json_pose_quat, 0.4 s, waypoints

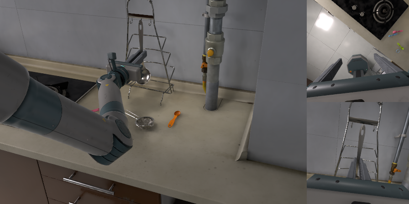R 691 -787 213, 68 -73 6, -73 -68 0, 11. L 611 -88 420, 0 0 -100, 0 -100 0, 128. Camera -503 -360 751, 80 -31 -51, -38 -92 -4
{"right": {"position": [0.691, -0.787, 0.213], "rotation": [0.293, 0.627, -0.273, 0.668], "gripper": 0.011}, "left": {"position": [0.611, -0.088, 0.420], "rotation": [0.001, -1.000, -0.001, 0.001], "gripper": 0.128}}

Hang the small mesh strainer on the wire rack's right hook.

{"right": {"position": [0.691, -0.788, 0.213], "gripper": 0.030}, "left": {"position": [0.610, -0.088, 0.420], "rotation": [0.000, -1.000, -0.001, 0.000]}}
